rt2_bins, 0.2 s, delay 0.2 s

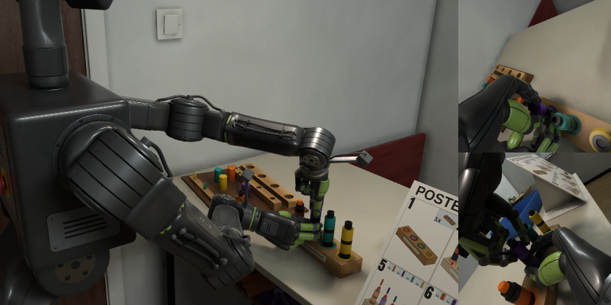R 591 -40 821, 96 -7 -27, -8 -100 -1, 17, tips 16 30 124, 24 63 125, 7 62 125, -10 43 56, -22 41 51. L 596 -41 867, 0 0 -100, -69 -73 0, 18, tips 16 -29 124, 24 -63 126, 6 -62 125, -10 -40 59, -21 -40 53. Base. Camera -164 -784 1405, 53 77 -36, 83 -56 2

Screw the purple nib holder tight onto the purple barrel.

0 128 129 128 128 128 128 248 128 128 128 128 128 128 128 128 128 128 128 128 128 128 128 128 129 128 128 128 48 245 128 126 127 128 129 127 128 128 128 128 127 127 128 127 127 128 128 128
